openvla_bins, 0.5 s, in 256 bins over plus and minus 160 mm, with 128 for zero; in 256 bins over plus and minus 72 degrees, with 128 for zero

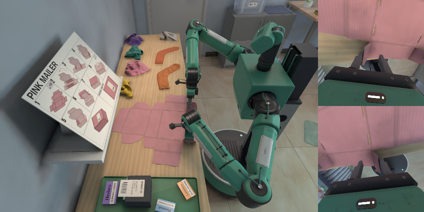R 203 -13 1237, 1 86 51, 18 -50 85, 50. L 168 169 1053, 9 53 85, 14 -85 51, 50. Base. Camera 1734, -5 -72 -70

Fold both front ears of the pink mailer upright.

120 176 107 120 127 130 59 136 108 176 136 129 128 59 128 128 128
